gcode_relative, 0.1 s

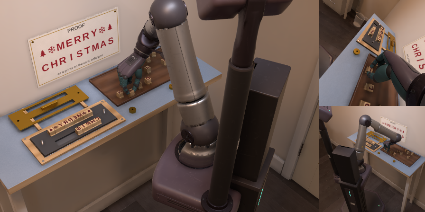R 388 -176 29, 0 0 -100, 47 88 0, 4, tips 15 34 124, 15 62 125, 6 44 69, -10 40 61, -21 40 56. Base. Camera -205 874 1013, 31 -68 -66, -90 -43 2

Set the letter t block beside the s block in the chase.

G91 G1 X0.0 Y0.5 Z2.4 A0.0 B0.0 C0.0 S0.0
